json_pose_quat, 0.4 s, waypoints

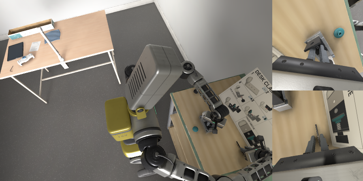R 572 -246 62, -2 42 -91, 100 4 0, 17. L 449 -68 59, 0 0 -100, -72 69 -1, 14. Base. Camera 42 -331 1106, 0 52 -86, 97 -20 -11
{"right": {"position": [0.572, -0.246, 0.062], "rotation": [0.156, -0.675, -0.705, -0.151], "gripper": 0.017}, "left": {"position": [0.449, -0.068, 0.059], "rotation": [0.001, -0.392, 0.920, -0.002], "gripper": 0.014}, "base": [0.000, 0.000, 0.000]}

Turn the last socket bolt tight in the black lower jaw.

{"right": {"rotation": [0.156, -0.674, -0.706, -0.150]}, "left": {"position": [0.449, -0.070, 0.060], "rotation": [0.002, -0.582, 0.813, -0.001]}, "base": [0.000, 0.000, 0.001]}
